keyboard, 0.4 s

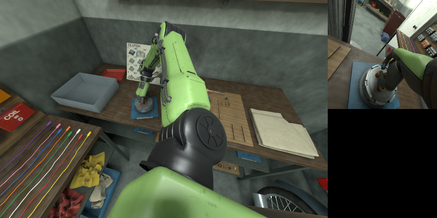R -124 549 494, 0 100 0, -44 0 -90, 5, tips 18 32 106, 21 60 108, 7 44 73, -10 41 66. Base. Head -66 52. Camera 645, 0 79 61, 100 0 0

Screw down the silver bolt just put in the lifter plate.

> x5 thumb -2 6 0 index 1 -7 -1
